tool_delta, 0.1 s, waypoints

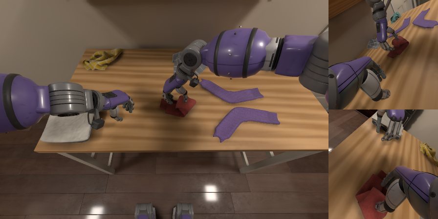R 58 470 349, 33 94 -7, -92 34 18, 47, tips 15 16 125, 21 78 126, 4 78 125, -13 79 121. L -151 444 266, 1 100 1, -57 1 -82, 32, tips 15 -23 124, 21 -70 125, 4 -70 125, -13 -70 121. Base. Head 0 57. Camera 1306, 0 84 54, 100 0 0

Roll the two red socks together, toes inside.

R500501499496500500499t500500500i500500500m500500500r500500500 L500500500500500500500t500500500i500500500m501499500 B500500500 E495496
